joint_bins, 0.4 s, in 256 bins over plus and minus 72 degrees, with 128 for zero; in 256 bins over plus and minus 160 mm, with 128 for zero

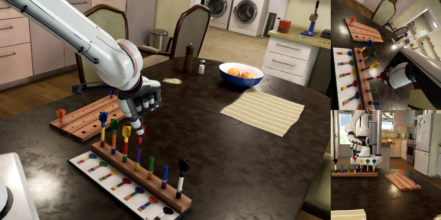R joints 6 -11 139 52 40 -127, 501 70 186, 28 -9 -96, 52 85 7, 0, tips 21 55 176, 23 78 178, 9 64 90, -14 61 79, -31 60 72. Torso joints 460. Camera 102 -638 659, 50 74 -45, 85 -51 11

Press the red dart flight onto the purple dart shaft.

128 130 130 134 126 123 0 128 128 128 128 128 128 128 128 128 128 128 128 128 128 128 128
